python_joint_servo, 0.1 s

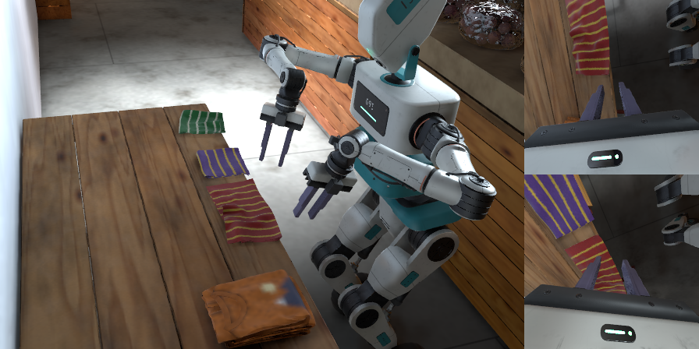R joints 100 33 -87 117 -91 86 27, 422 -67 909, 23 11 -97, -83 54 -14, 50. L joints 107 71 -95 125 -85 74 -37, 432 231 917, 30 -25 -92, -95 0 -31, 36. Torso joints 262. Base. Camera 1015 1431 1864, -30 -79 -53, -95 32 6
right.servo_j([1.749, 0.572, -1.516, 2.047, -1.592, 1.502, 0.476])
right.gripper.move(0.050)
left.servo_j([1.867, 1.236, -1.654, 2.183, -1.482, 1.284, -0.648])
left.gripper.move(0.036)
torso.move(0.262)
base.move(0.000, 0.000, 0.000)

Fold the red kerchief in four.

right.servo_j([1.742, 0.623, -1.530, 2.116, -1.659, 1.480, 0.366])
right.gripper.move(0.047)
left.servo_j([1.853, 1.229, -1.661, 2.239, -1.550, 1.253, -0.586])
